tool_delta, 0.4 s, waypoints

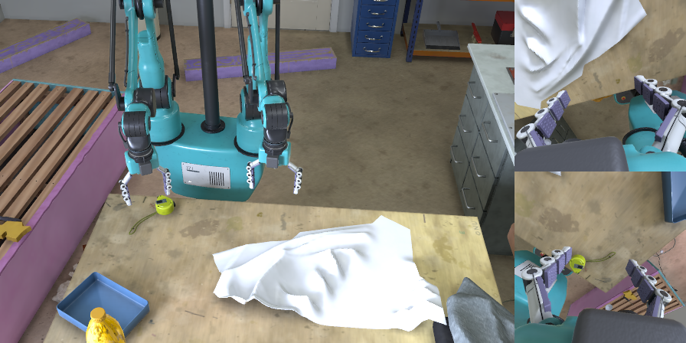R -324 1118 1224, 0 100 -1, -92 -1 -40, 102. L 44 1098 1233, 0 100 0, -98 0 18, 116. Camera 1291, 0 64 77, 100 0 0

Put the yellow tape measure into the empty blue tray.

R403445579501499438493 L500500500500500500500
